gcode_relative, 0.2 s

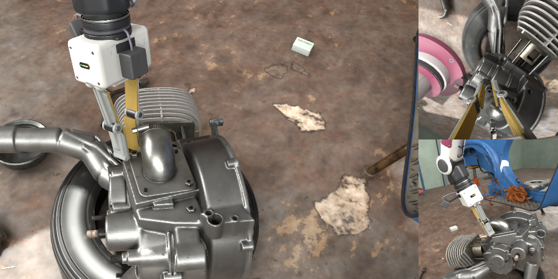R 427 -223 321, -35 -13 -93, 75 -63 -20, 18. Camera 24 -275 871, 60 -11 -79, -4 -99 10

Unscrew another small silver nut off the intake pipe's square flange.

G91 G1 X-0.5 Y-0.6 Z0.2 A0.0 B0.1 C0.7 S7.2
